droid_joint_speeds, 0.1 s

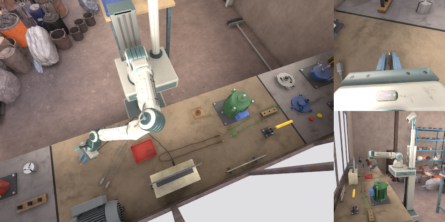R joints 1 85 -59 113 160 39 89, 416 -487 38, 29 -71 -64, -92 -38 1, 17. Torso joints 596. Base. Camera 689 -76 1044, -37 16 -92, 35 94 2

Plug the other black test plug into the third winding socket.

[0.03, 0.11, 0.04, -0.06, 0.10, 0.02, -0.02, 0.85, 0.000, 0.000, 0.000, 0.00]
